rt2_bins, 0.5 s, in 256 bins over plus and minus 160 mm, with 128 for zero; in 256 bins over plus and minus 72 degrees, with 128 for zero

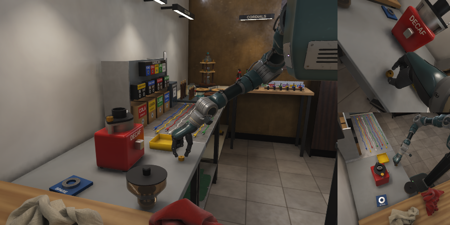R 444 -224 750, 1 0 -100, 91 42 1, 14, tips 14 26 124, 15 67 126, 7 45 63, -10 43 56, -22 42 51. Base. Camera 183 679 1167, 32 -92 -25, -95 -33 -1

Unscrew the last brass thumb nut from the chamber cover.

0 156 148 204 129 128 104 176 128 122 128 128 134 128 127 127 135 128 126 135 129 125 133 128 128 128
